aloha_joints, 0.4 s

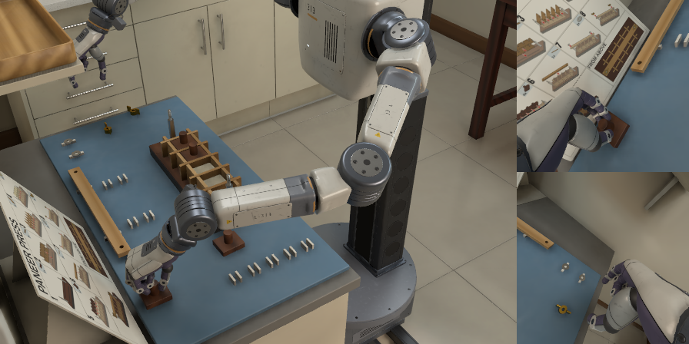R joints 105 69 -109 94 76 -51 32, 610 -406 975, 0 0 -100, 100 0 0, 40, tips 16 9 124, 15 85 125, 6 44 74, -10 40 66, -21 39 59. L joints 65 35 -62 58 75 -53 -15, 727 259 847, 0 0 -100, -87 50 0, 13, tips 15 -31 124, 24 -59 126, 6 -59 126, -10 -40 64, -21 -39 58. Torso joints 669. Base. Camera 951 1096 1758, -39 -69 -60, -86 52 -3
[1.129, 0.614, -1.089, 1.017, 1.308, -0.928, -0.258, 0.14, 0.015, -0.031, 0.124, 0.024, -0.059, 0.126, 0.006, -0.059, 0.126, -0.010, -0.040, 0.064, -0.021, -0.039, 0.058, 1.829, 1.203, -1.900, 1.649, 1.334, -0.898, 0.551, 0.42, 0.016, 0.009, 0.124, 0.015, 0.085, 0.125, 0.006, 0.044, 0.074, -0.010, 0.040, 0.066, -0.021, 0.039, 0.059, 0.669, 0.000, 0.000, 0.000]

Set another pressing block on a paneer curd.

[1.149, 0.640, -1.086, 1.084, 1.293, -0.966, -0.206, 0.00, 0.016, -0.040, 0.123, 0.023, -0.054, 0.125, 0.006, -0.054, 0.124, -0.010, -0.040, 0.059, -0.021, -0.039, 0.054, 1.829, 1.205, -1.900, 1.651, 1.333, -0.899, 0.552, 0.42, 0.015, 0.009, 0.124, 0.015, 0.085, 0.125, 0.006, 0.044, 0.074, -0.010, 0.040, 0.066, -0.021, 0.039, 0.059, 0.669, 0.000, 0.000, 0.000]
